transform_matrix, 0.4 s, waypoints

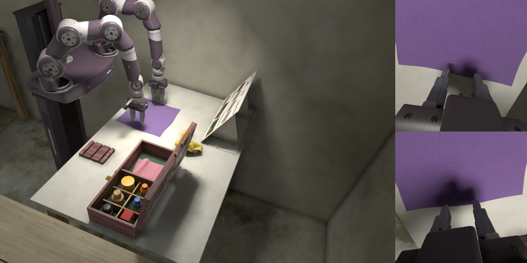R 352 0 58, 0 0 -100, 100 0 0, 42. L 353 231 57, 1 0 -100, -100 0 -1, 42. Base. Camera 972 -1059 1060, -20 73 -66, 93 35 11
right matrix: -0.001 1.000 0.005 0.352 1.000 0.001 0.004 0.000 0.004 0.005 -1.000 0.058; gripper: 0.042
left matrix: 0.002 -1.000 0.008 0.353 -1.000 -0.002 0.002 0.231 -0.002 -0.008 -1.000 0.057; gripper: 0.042
base: 0.000 0.000 0.000

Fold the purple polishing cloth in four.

right matrix: 0.001 1.000 0.004 0.354 1.000 -0.001 0.005 -0.003 0.005 0.004 -1.000 0.014
left matrix: 0.002 -1.000 0.008 0.358 -1.000 -0.002 0.001 0.234 -0.001 -0.008 -1.000 0.014
